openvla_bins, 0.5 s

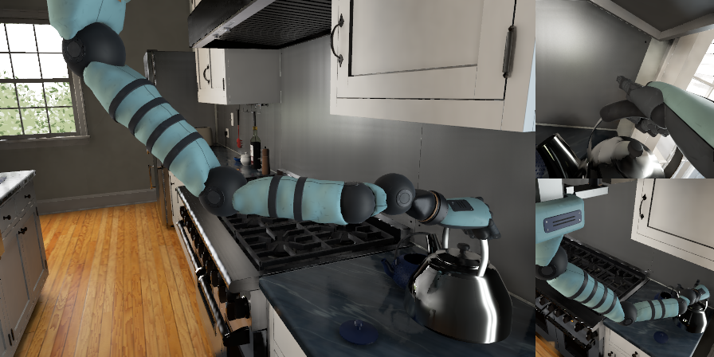R 425 121 765, 48 73 49, 88 -44 -20, 0, tips 65 96 80, 21 39 74, 5 35 61, -11 38 60, -28 44 67. Base. Camera 516, -2 -97 -23

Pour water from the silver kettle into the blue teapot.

128 128 128 128 128 128 0 128 128 128 128 128 128 128 128 128 128 128 128 128 128 128 128 128 128
